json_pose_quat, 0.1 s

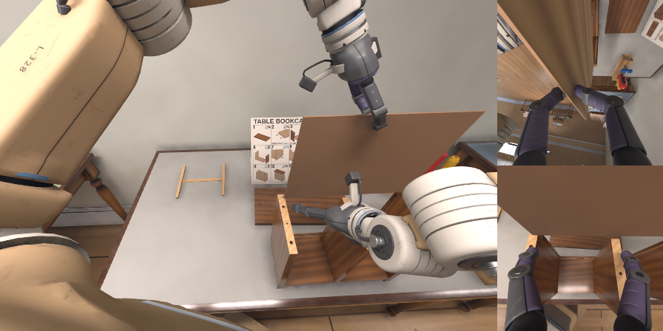R 415 -1 302, 61 35 -71, 49 -87 0, 126, tips 0 -75 146, 0 74 146. L 481 -16 506, 10 -56 -82, 90 40 -17, 0, tips 0 -2 141, 0 -14 144. Base. Head 28 44. Camera 90 38 701, 63 34 -70, 47 -88 0
{"right": {"position": [0.415, -0.001, 0.302], "rotation": [0.098, -0.893, -0.236, -0.370], "gripper": 0.126, "thumb": [0.000, -0.075, 0.146], "index": [0.000, 0.074, 0.146]}, "left": {"position": [0.481, -0.016, 0.506], "rotation": [0.199, 0.501, 0.812, -0.224], "gripper": 0.000, "thumb": [0.000, -0.002, 0.141], "index": [0.000, -0.014, 0.144]}, "base": [0.000, 0.000, 0.000], "head": [0.487, 0.767]}

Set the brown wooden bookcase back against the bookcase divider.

{"right": {"position": [0.423, 0.008, 0.301], "rotation": [0.096, -0.895, -0.232, -0.370], "thumb": [0.000, -0.075, 0.145]}, "left": {"position": [0.480, -0.016, 0.504], "rotation": [0.200, 0.500, 0.812, -0.225], "thumb": [0.000, -0.030, 0.118], "index": [0.000, 0.031, 0.110]}}
